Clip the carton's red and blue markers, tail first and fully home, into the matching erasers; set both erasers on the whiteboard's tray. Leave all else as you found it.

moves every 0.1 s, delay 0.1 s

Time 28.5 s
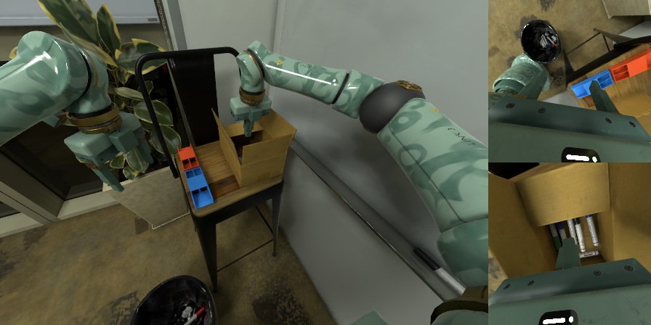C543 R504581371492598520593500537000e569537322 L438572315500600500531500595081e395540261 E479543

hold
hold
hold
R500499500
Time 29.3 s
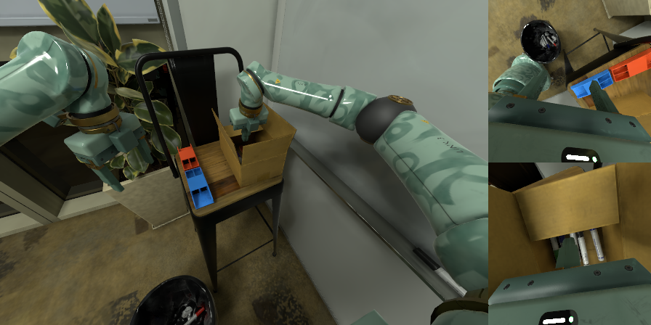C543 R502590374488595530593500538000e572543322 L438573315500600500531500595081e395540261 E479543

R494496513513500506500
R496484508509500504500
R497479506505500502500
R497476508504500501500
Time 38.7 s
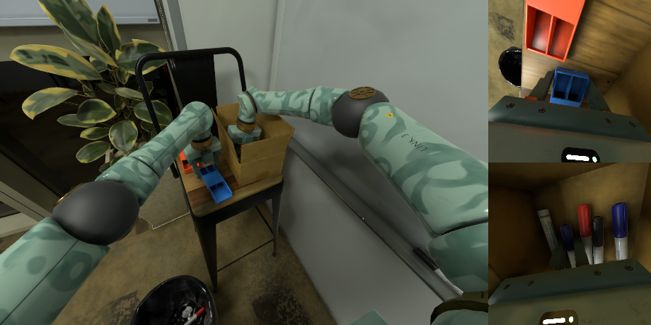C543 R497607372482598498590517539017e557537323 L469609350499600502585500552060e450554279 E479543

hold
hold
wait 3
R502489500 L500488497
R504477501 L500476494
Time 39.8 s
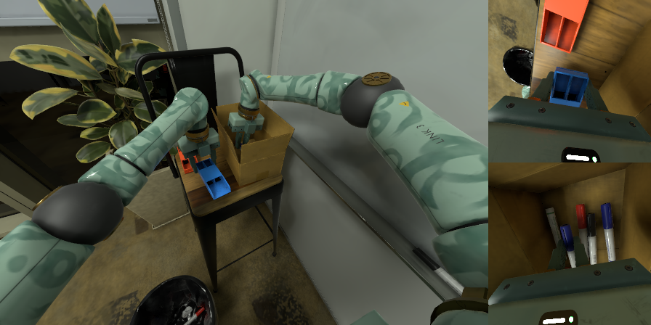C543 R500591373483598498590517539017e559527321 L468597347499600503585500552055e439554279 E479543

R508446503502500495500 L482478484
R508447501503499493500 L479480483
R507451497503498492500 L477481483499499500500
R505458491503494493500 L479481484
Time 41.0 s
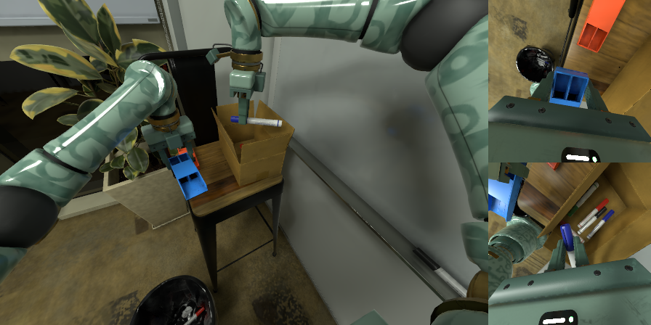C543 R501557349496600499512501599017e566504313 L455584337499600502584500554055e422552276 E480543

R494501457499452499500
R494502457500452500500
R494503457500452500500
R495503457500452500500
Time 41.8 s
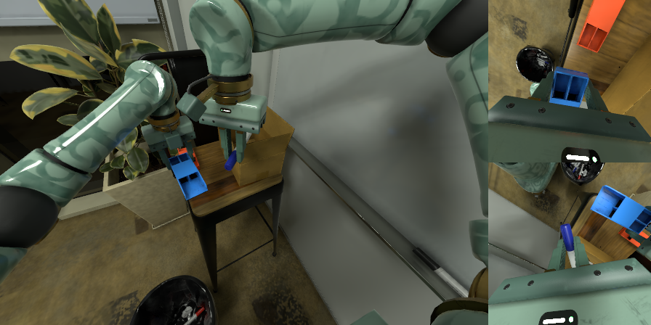C543 R496560311501600498401501517017e567500311 L455584337499600502584500554055e422552276 E479543

R497502475499472501500
hold
hold
hold
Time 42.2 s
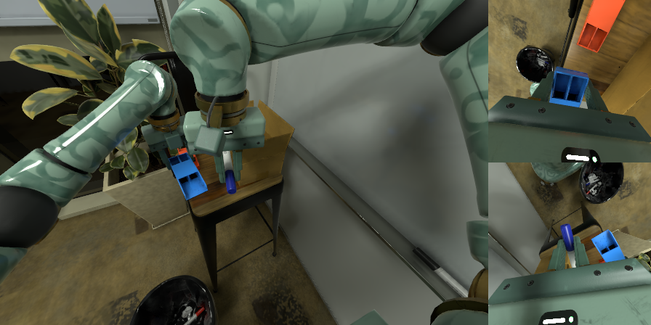C543 R495561302500600498401500483017e566500311 L455584337499600502584500554055e422552276 E479543

R500499499500500500500
R498501497500498500500
R489509489498491499500
R480518481496483498500
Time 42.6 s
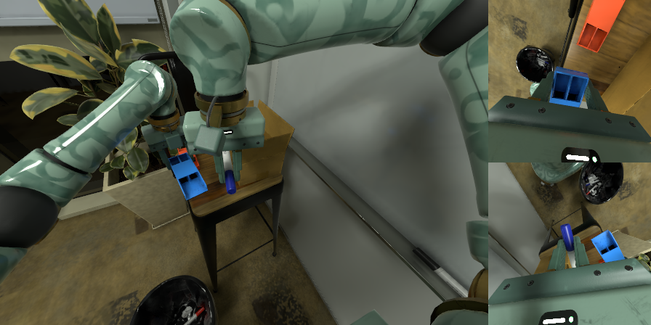C543 R494562302501600497402500481017e563501311 L455584337499600502584500554055e422552276 E480543

R475521476495479498500e464508504
R476522477495479499500e465510503
R481522483496484499500e471510502
R486522490498489500500e479512503
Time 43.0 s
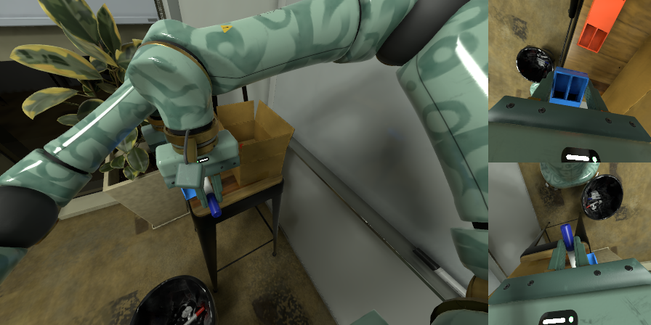C543 R485570293505599492410501456017e552504313 L455584337499600502584500554055e422552276 E480543

R491521498
R495519504
R495513508501500501500
R493507511
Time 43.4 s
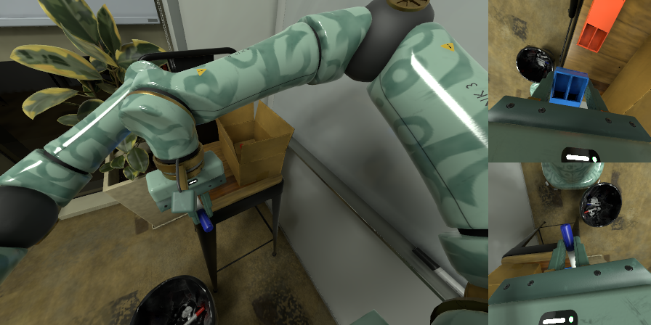C543 R480580292506599490415500447017e545510315 L455584337499600502584500554055e422552276 E479543

R492504513503499501500
R492503514503499502500
R492502514
R493501515501499501500
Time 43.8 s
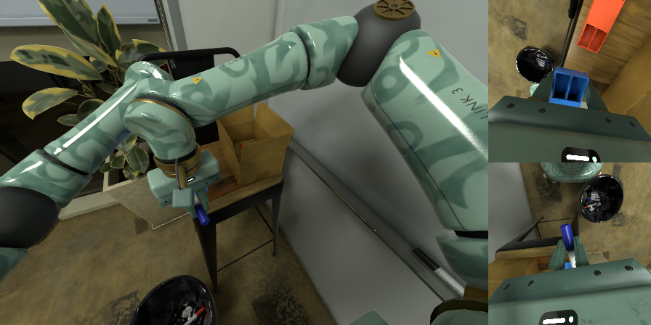C543 R477582298505600494416500446017e543510315 L455584337499600503584500554055e422552276 E480543

R492500515
R492500514
R495500508
R498499502
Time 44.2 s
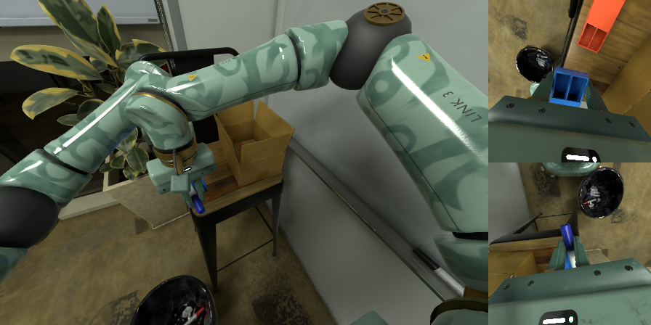C543 R473582305504600494416500445017e541511314 L455584337499600503584500554055e422552276 E479543

hold
hold
R500500499500500500514
hold
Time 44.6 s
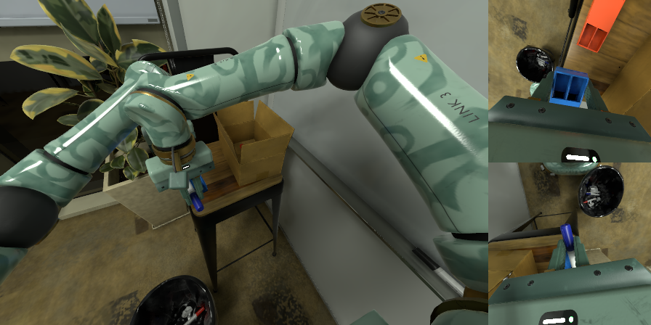C543 R473582305504600495416500445030e541511314 L455584337499600502584500554055e422552276 E479543

R501499499
R501499499
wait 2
R501500498501500501500
R508500488505500503500
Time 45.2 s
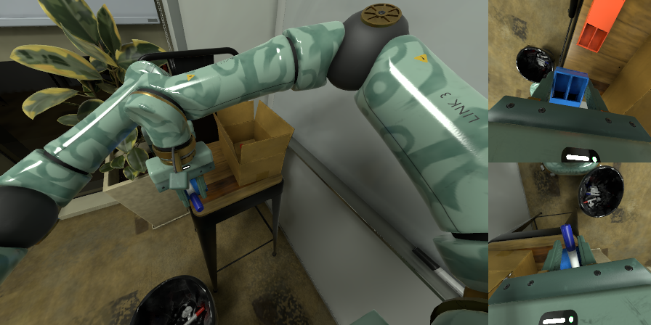C543 R473582305504600495416500445031e541511314 L455584337499600502584500554055e422552276 E479543

R514501478509501506500
R517502473511501507500
R517502475511501507469
R511501484507501504500
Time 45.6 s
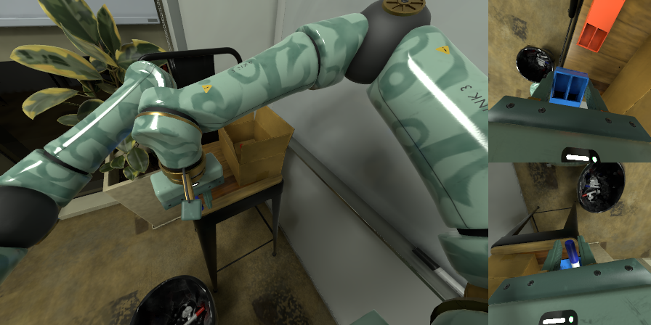C543 R479583296495600508416500446031e547507314 L455584337499600502584500554055e422552276 E479543

R504499495
R496499505
R492499512
R490498517
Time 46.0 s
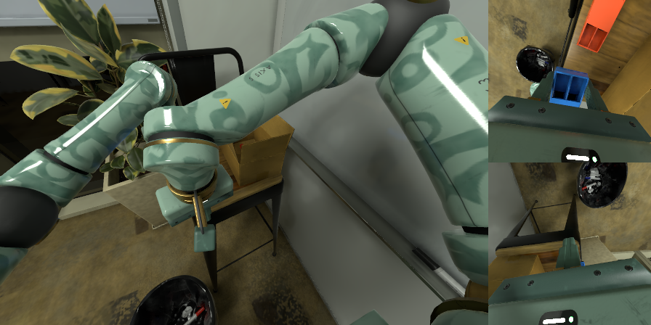C543 R480583294493599512415501447000e547507314 L455584337499600502584500554055e422552276 E480543

R489498518
R489498515
R491499511
R492499510
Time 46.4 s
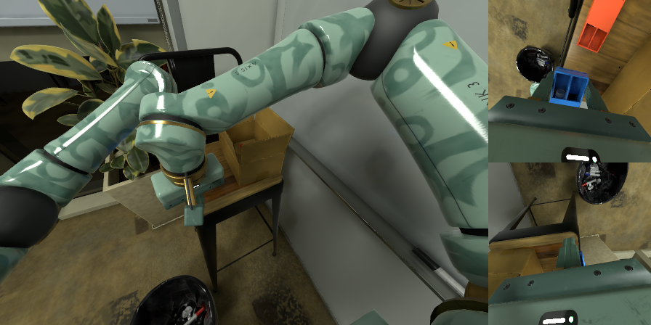C543 R475583301493599512415501447000e546508314 L455584337499600502584500554055e422552276 E479543

R492499509
R492499509
R493499510
R494499510
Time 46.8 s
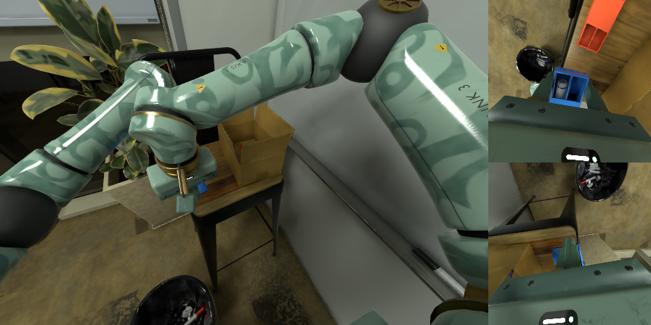C543 R472583306493599512415501447000e543509314 L455584337499600502584500554055e422552276 E479543

R495500509
R497500505
R498499503
R499498502501500501500
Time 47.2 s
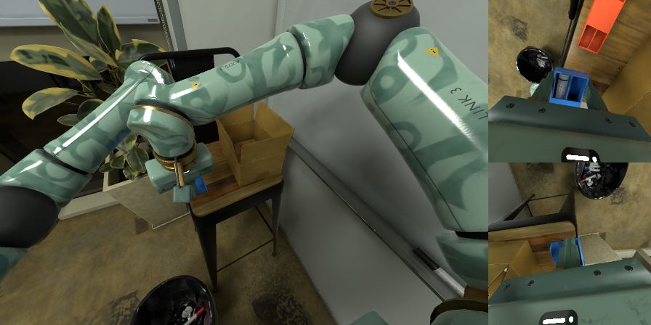C543 R470583309494599511415501447000e542509314 L455584337498600503584500554055e422552276 E480543

hold
hold
R507488497500503501500
R517476493499508500500
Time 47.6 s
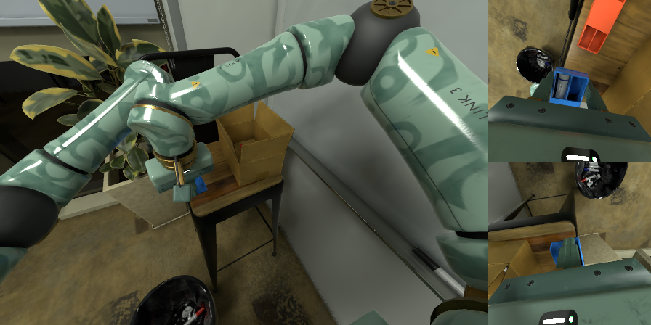C543 R470582309494599511415500447000e544508314 L455584337498600503584500554055e422552276 E479543

R530468496496516498500
R537465504493523497500
R538467512492527498500 L500499500
R533472517493530498500
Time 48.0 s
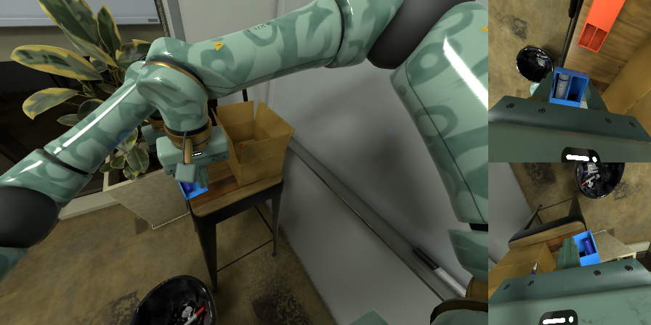C543 R483569309498600505404499471000e557502312 L455584337499600502584500554055e422552276 E480543

R525479524495538500500
R518486532497545502500
R513492537499548503500
R510494540500549503500
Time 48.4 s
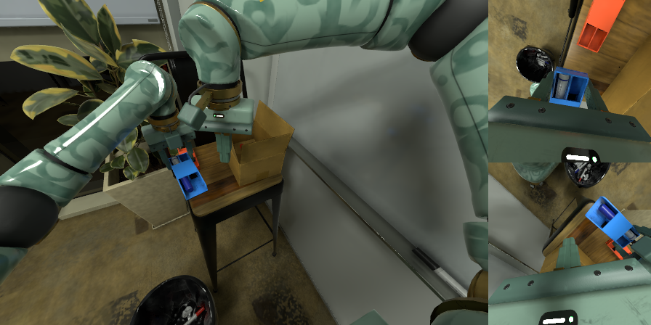C543 R492561319497600499402498521000e565502312 L455584337499600502584500554055e422552276 E480543

R509496540500549503500
R509497541501549503500e503501500
R508497541502548503500
R508497540502548503500
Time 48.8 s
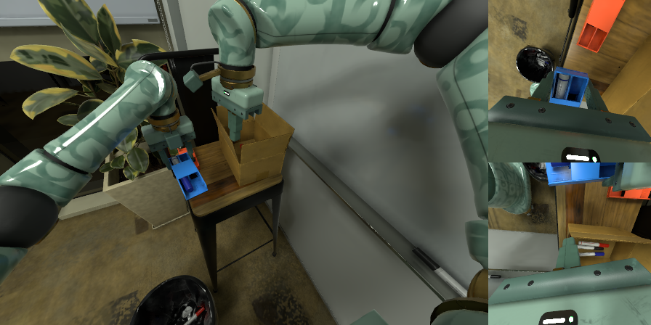C543 R497559339493600503449494586000e568503312 L455584337499600502584500554055e422552276 E479543

R508498540503548502500
R509499541504548502510
R508499541504548501507
R508499541504549501513
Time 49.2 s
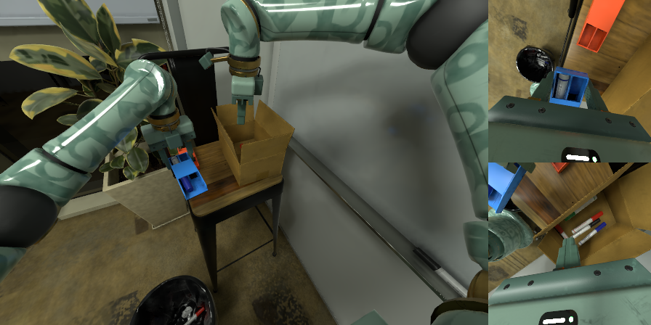C543 R500559354495599510510490599003e566504313 L455584337499600502584500554055e422552276 E479543

R508501539504549500500
R508505537505546499506
R508514531506537497500
R507525523507526494500
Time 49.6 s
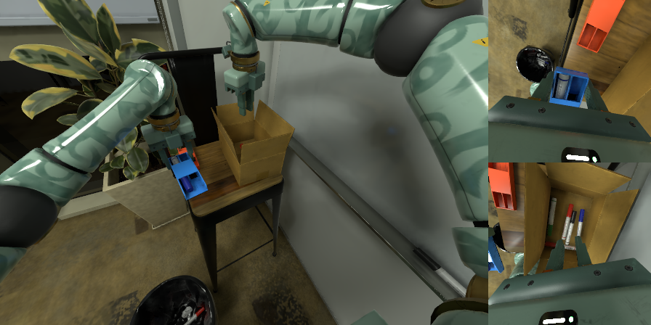C543 R505560373506598516577485562022e553509316 L455584337499600502584500554055e422552276 E479543

R506538514508513491500
R506547508508504488500
R507550505506500489500
R509548505505499492500
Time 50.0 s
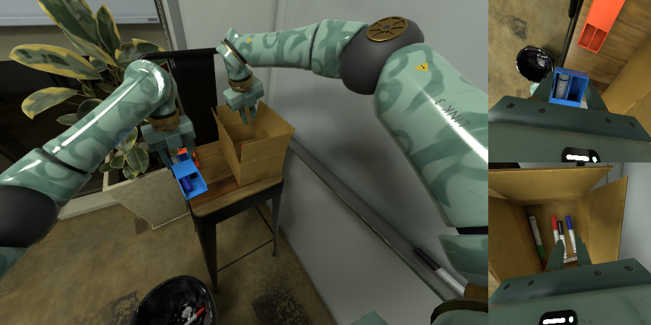C543 R508578379523594524583468545022e548518318 L455584337499600502584500554055e422552276 E479543

R512545506
R513540506
R509524503500500500500
R503508500
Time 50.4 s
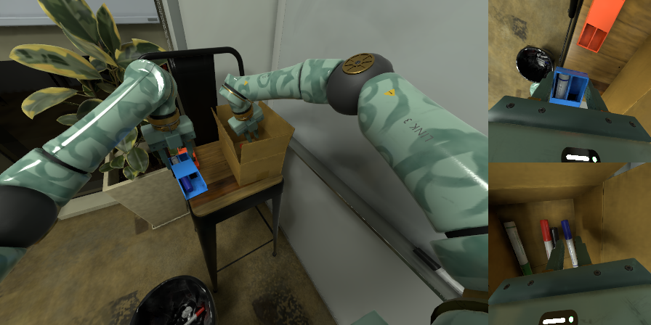C543 R512595382528592527581462544022e549525320 L455584337499600502584500554055e422552276 E480543

hold
hold
hold
hold
R500498500
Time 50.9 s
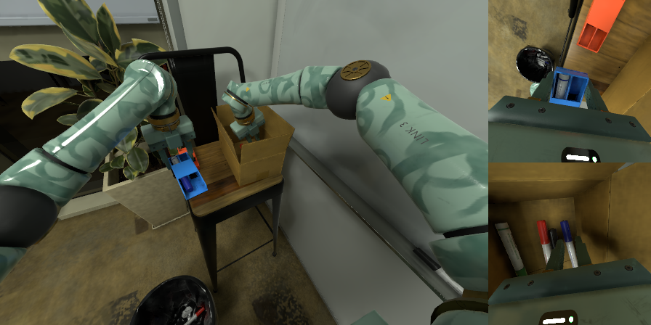C543 R513597382528592527581462544022e549526320 L455584337499600502584500554055e422552276 E479543

hold
hold
hold
R503506501
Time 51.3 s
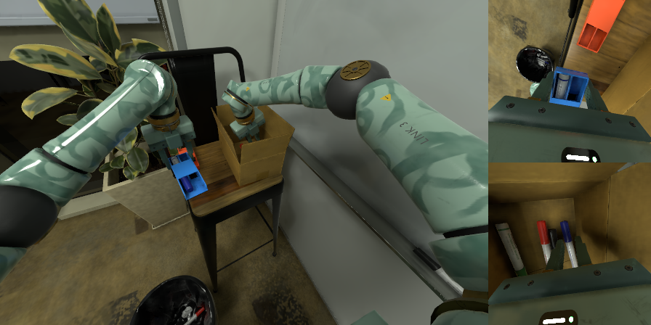C543 R513597382528592527581462544022e549526320 L455584337499600502584500554055e422552276 E479543

R506513502500499501500
R506514502499499502500
R503512501499500502500
R501510500499500502500
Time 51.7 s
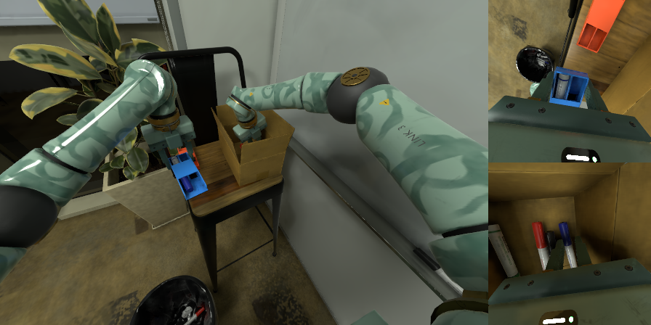C543 R515603383526593526582464545022e551530321 L455584337499600502584500554055e422552276 E479543

R500510499499500503500
R497506497498500503500
R493502495498500503500
R491501494499500503500
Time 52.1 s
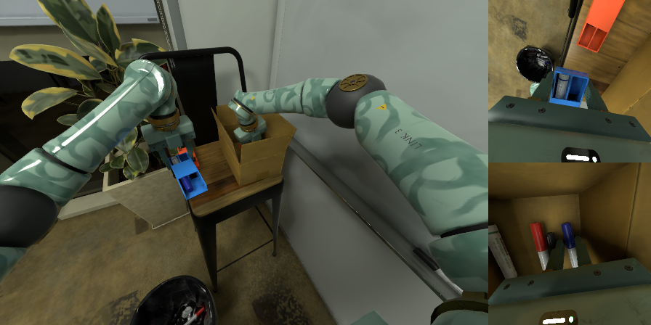C543 R513605382522594524583469546022e551532322 L455584337499600502584500554055e422552276 E479543

R491501494498500504500
R494502496496500507500
R497503498495500509500
R499504499496500507500
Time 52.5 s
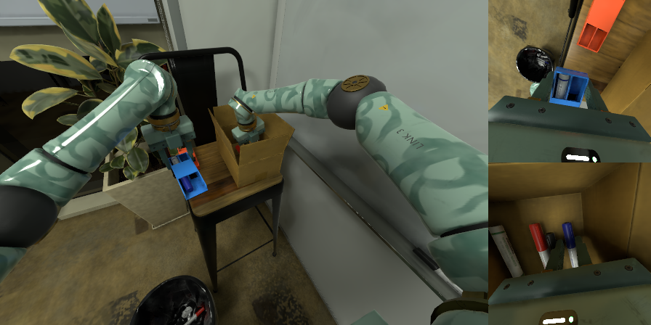C543 R511605381514597520586478547022e553532322 L455584337499600502584500554055e422552276 E480543

R500505499498500503489
hold
hold
hold
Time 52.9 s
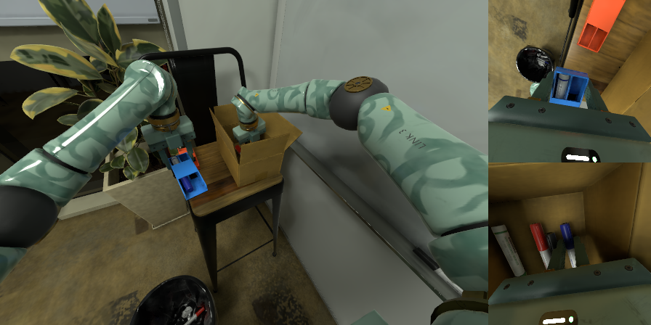C543 R510606381513597519586479547017e554533322 L455584337499600502584500554055e422552276 E480543

R501505500499499502500
R501505500499499502490
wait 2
R501501500500499500510
R500498500501500499504
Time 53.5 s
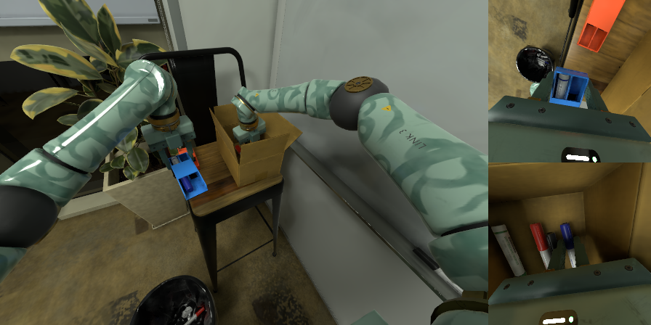C543 R511606381513597519586479547017e554533322 L455584337499600502584500554055e422552276 E480543

R500497500503500495500
R500498499505500492500
R498501498503500494500
R498504498
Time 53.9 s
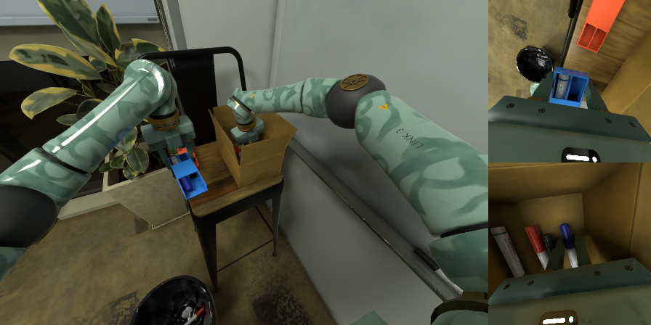C543 R510605381520595523584471546021e551531322 L455584337499600502584500554055e422552276 E479543

R497504498498500503500
R495504496497499506500
R495504496497499505490
hold
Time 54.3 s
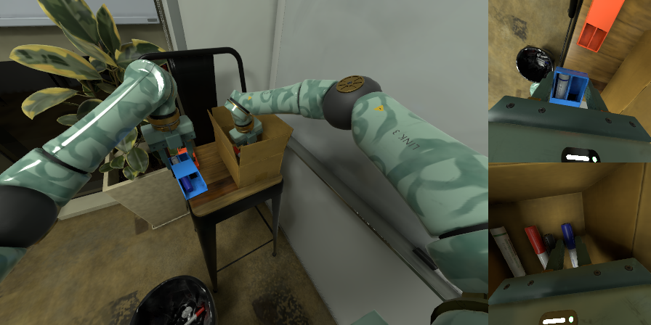C543 R509606380517596522584474547020e551532322 L455584337499600502584500554055e422552276 E479543

hold
hold
hold
R500501499500500501490
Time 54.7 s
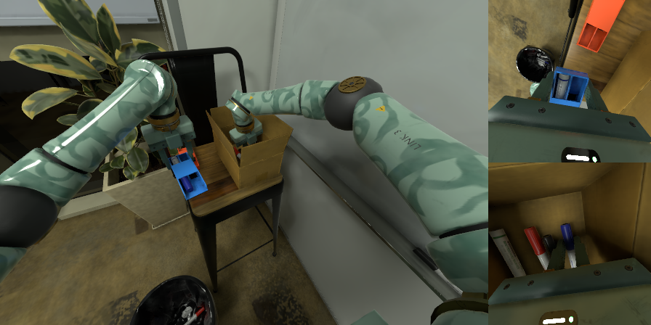C543 R509606380517596521585475547018e551533322 L455584337499600502584500554055e422552276 E479543

hold
hold
R497490498
R495478497
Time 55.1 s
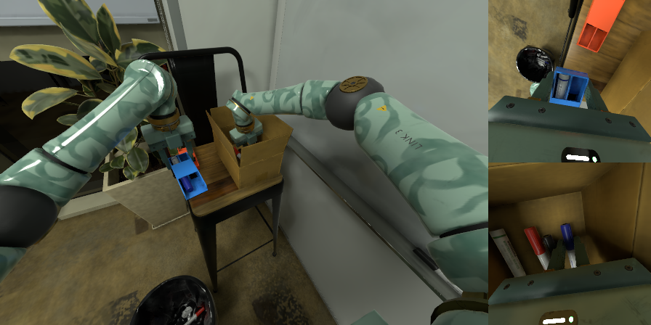C543 R509606379516596521585476547018e551532322 L455584337499600502584500554055e422552276 E479543

R493466495
R491459494
R491453494499500500500
R491449494498500502500
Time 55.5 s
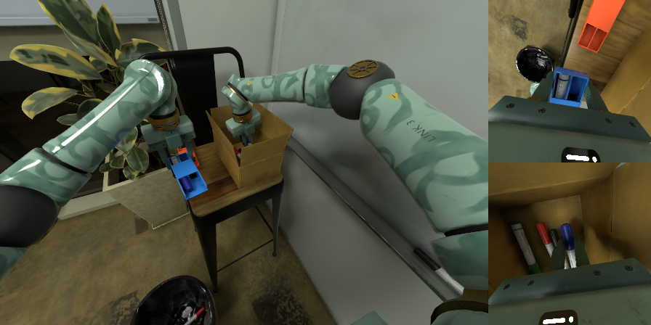C543 R505591378516597521585476547018e550522320 L455584337499600502584500554055e422552276 E479543

R491447494497500505500
R492448494495500508500
R493451491494500510500
R493457486495497510500
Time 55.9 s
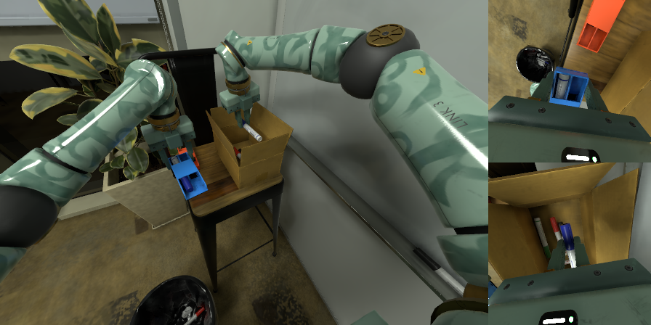C543 R501569375507599516586486548018e551513317 L455584337499600502584500554055e422552276 E479543

R495469478496481506500
R496482470497464501500
R497492464498455499500
R497497460498454500500
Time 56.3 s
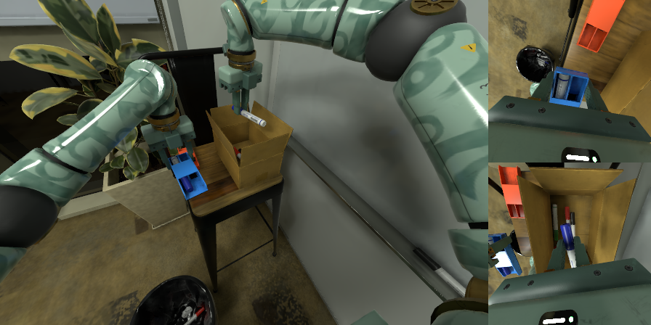C543 R499558365496599510565495576018e559507315 L455584337499600502584500554055e422552276 E479543

R498499458498453500500
R498500456498453499500
R498501456499453498500
R498501457499453498500
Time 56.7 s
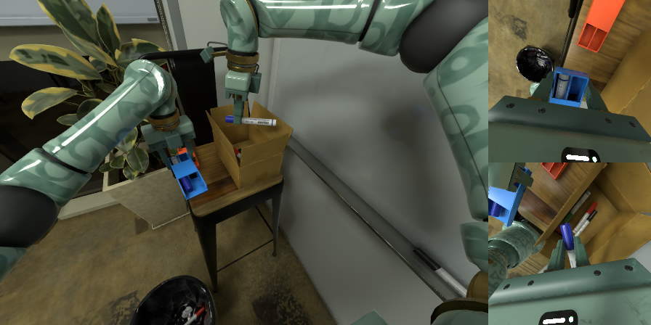C543 R498557349492600505509496600018e566505314 L455584337499600502584500554055e422552276 E479543

R498502457498453499500e507494496
R498502457499453499500
R497503457499453498500
R497504457499453498500
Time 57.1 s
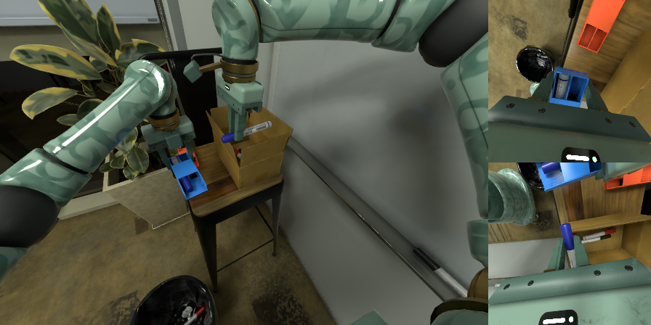C543 R497558331493600498443497582018e570503312 L455584337499600502584500554055e422552276 E479543

R497504458500453498500
R498504457500453499500
R498505457500454499500
R498505460500457499500
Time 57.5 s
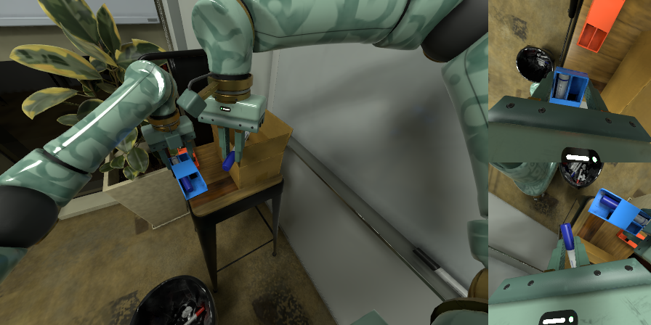C543 R495560311498600495401499517018e568501312 L455584337499600502584500554055e422552276 E480543

R499503475500473499500
R500501491500490499500
hold
hold
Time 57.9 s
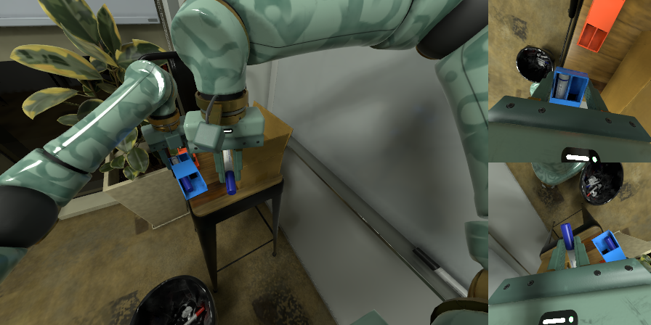C543 R495561303501600495401501484018e566501311 L455584337499600502584500554055e422552276 E479543

hold
R492510491496489499500
R485521482493478498500
R482526481492473497500
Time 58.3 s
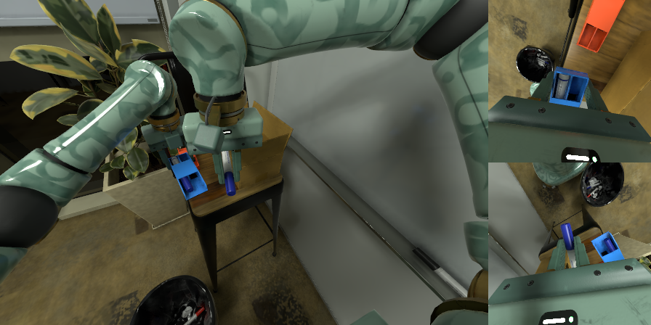C543 R492564300503600492404501473018e560503313 L455584337499600502584500554055e422552276 E479543

R485524484493475498500
R490523490496485499500
R494522497
R495518503
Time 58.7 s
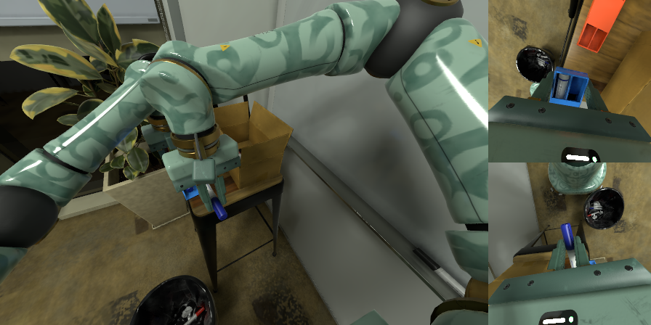C543 R487575295510598486416501446018e551509316 L455584337499600502584500554055e422552276 E479543

R495513507501500501500
R494508509502500501500
R493505511502501501500
R492503512502501502500
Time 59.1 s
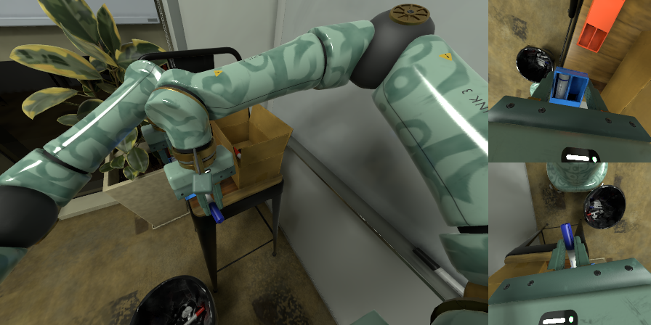C543 R485580298509599487416500446018e550511316 L455584337499600502584500554055e422552276 E480543

R491502511502501502500
R491501511502501501500
R491500512
R491500513
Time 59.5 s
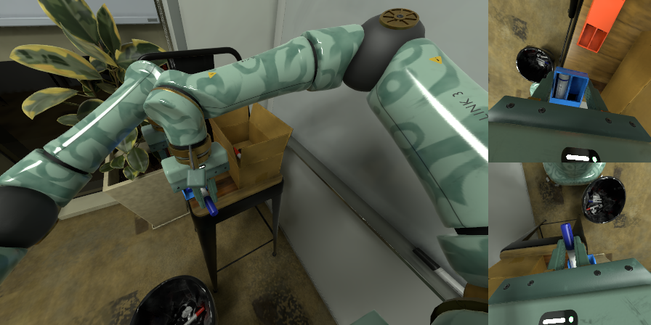C543 R481581303507599489415500448018e547512316 L455584337499600502584500554055e422552276 E479543

R492500512501500501500
R495500507
hold
hold
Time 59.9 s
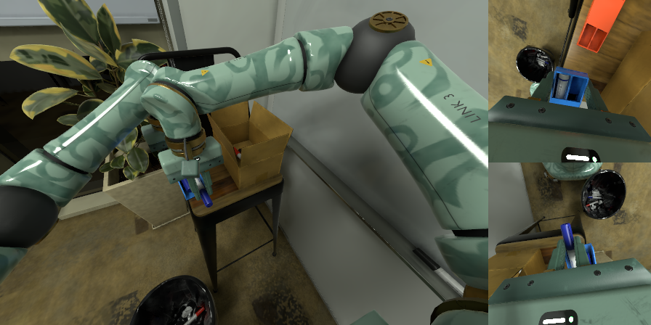C543 R478582308506599490415500448018e545513316 L455584337499600502584500554055e422552276 E479543

hold
R500499499500500500513
hold
hold
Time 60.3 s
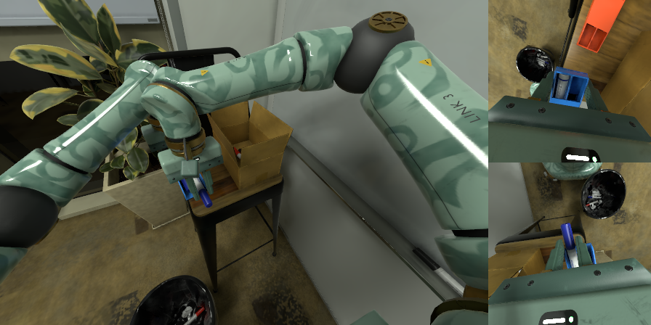C543 R478582308506599490415500448031e545513316 L455584337499600502584500554055e422552276 E479543

hold
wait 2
R505500493503500502500e506494499
R511502482509500505500
R516502475513499508500
